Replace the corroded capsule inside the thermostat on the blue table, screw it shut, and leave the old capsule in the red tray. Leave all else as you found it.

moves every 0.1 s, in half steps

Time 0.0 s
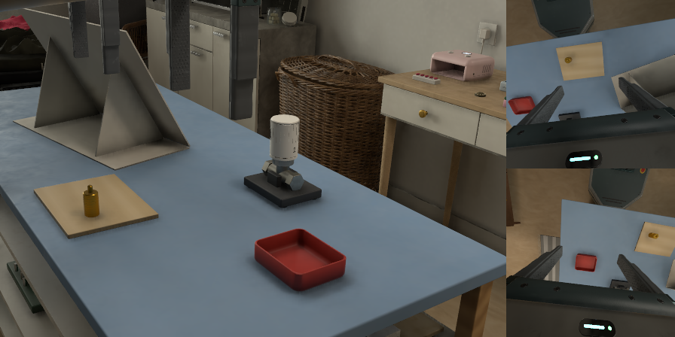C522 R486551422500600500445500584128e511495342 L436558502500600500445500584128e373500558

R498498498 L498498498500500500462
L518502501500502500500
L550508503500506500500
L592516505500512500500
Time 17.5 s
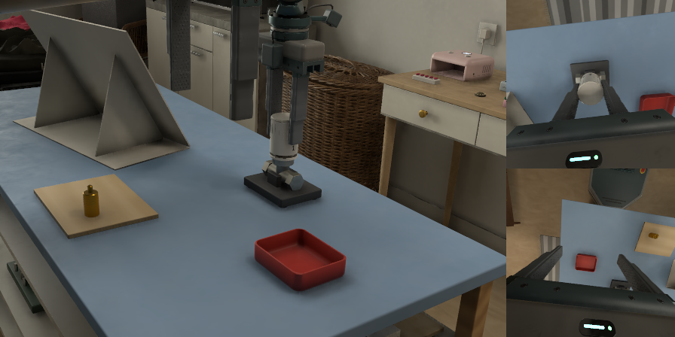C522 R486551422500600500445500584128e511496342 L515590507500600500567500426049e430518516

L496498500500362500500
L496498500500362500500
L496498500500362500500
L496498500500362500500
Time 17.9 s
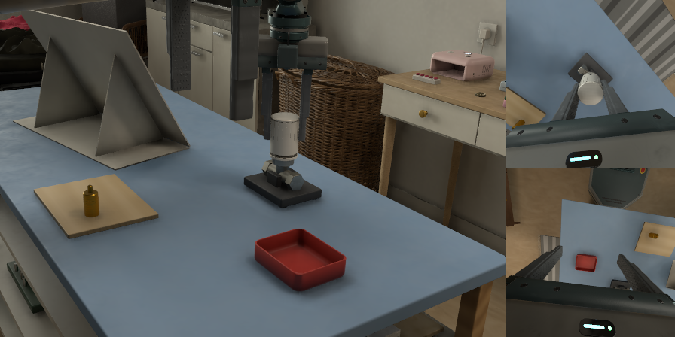C522 R486551422500600500445500584128e511496342 L515590507500600500600500502049e430518516

L496498500500362500500
L496498500500362500500
L496498500500362500500
L496498500500370500500
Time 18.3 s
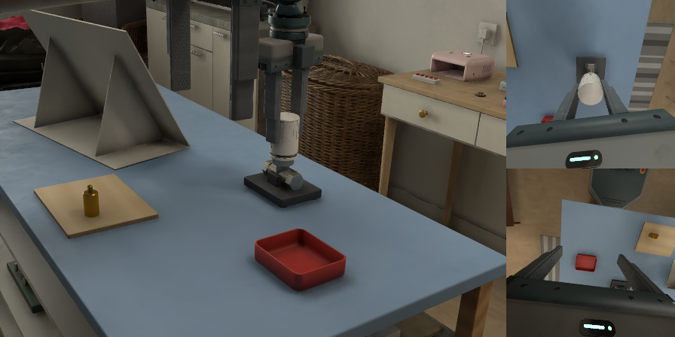C522 R486551422500600500445500584128e511496342 L515590507500600500565500576049e429518516

L496498500500410500500
L496498500500454500500
hold
hold
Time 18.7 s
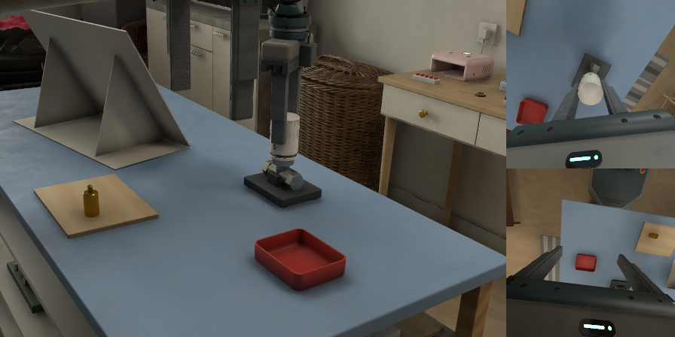C522 R486551422500600500445500584128e511496342 L515590507500600500539500592049e429518516

hold
L496498500500500500515
hold
hold
hold
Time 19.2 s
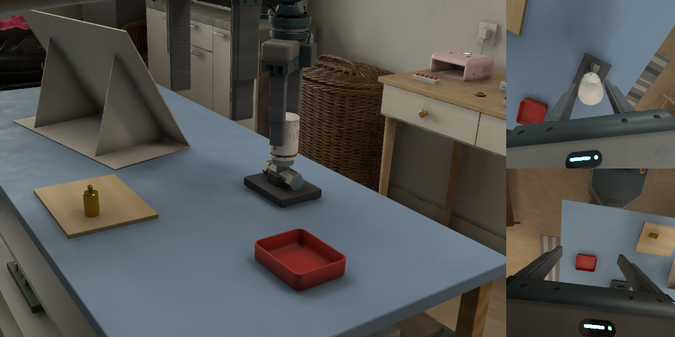C522 R486551422500600500445500584128e511496342 L515590507500600500539500592064e429518516

L496498502500508500500
L496498502500548500500
L496498500500594500500
L498498500500624500500
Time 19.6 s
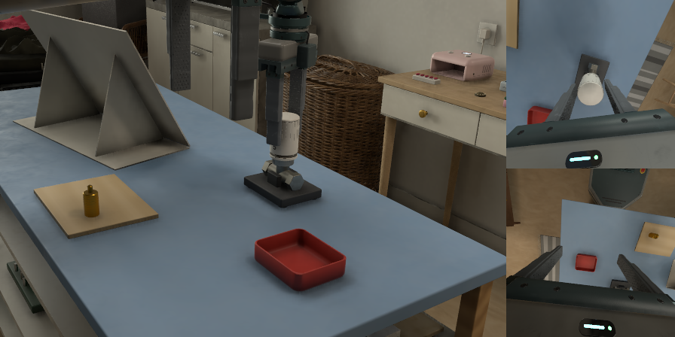C522 R486551422500600500445500584128e511496342 L515590507500600500561500579064e430518516

L498498500500634500500
L496496500500638500500
L496496500500638500500
L496496500500638500500
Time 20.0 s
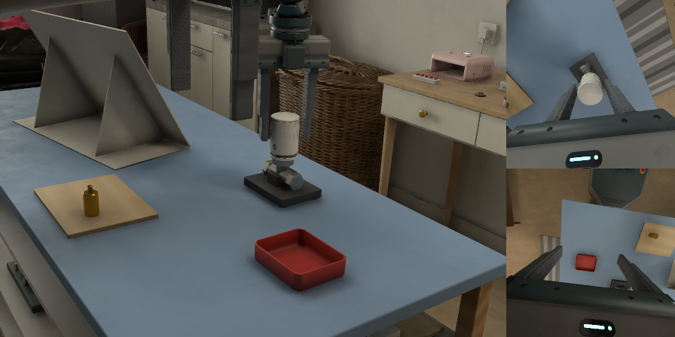C522 R486551422500600500445500584128e511496342 L515590507500600500600500507064e430518515

L496498500500638500500
L496498500498638500500
L496498500498638500500
L496498500498638498500
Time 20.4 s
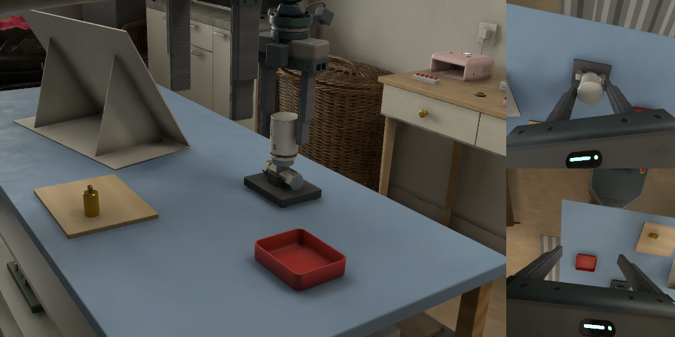C522 R486551422500600500445500584128e511496342 L515590507499600500571500430064e430518515

L496498500500638498500
L496498502500638498500
L496498502500638500500
L496498502500638500500
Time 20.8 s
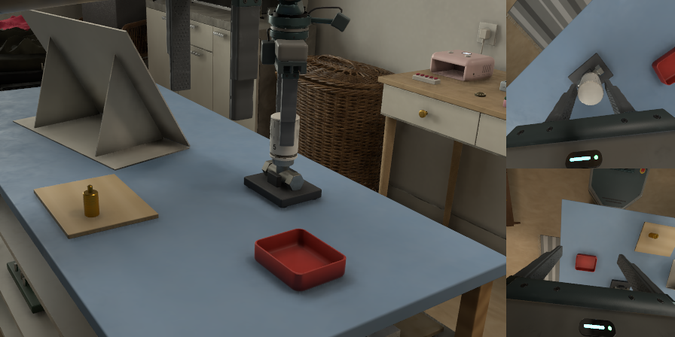C522 R486551422500600500445500584128e511496342 L515590507500600500494500400064e430517516

L496498500500638500500
L498498500500638500500
L496498500500638500500
L496498500498636500500
